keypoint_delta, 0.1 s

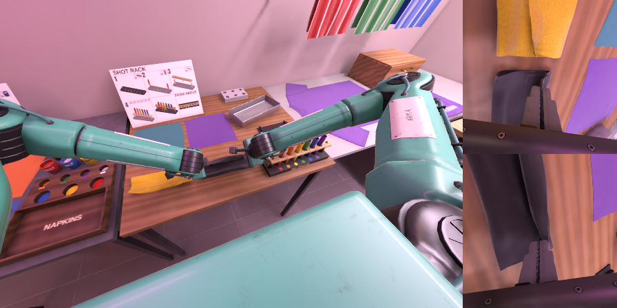R 69 560 450, -18 86 48, -24 -51 83, 2. L -138 559 393, -5 85 53, -26 -52 81, 2. Base. Camera 1418, 0 77 64, 100 0 0

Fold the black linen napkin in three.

R501503497499500499497495507 L501503497498495506500501499 B500500500
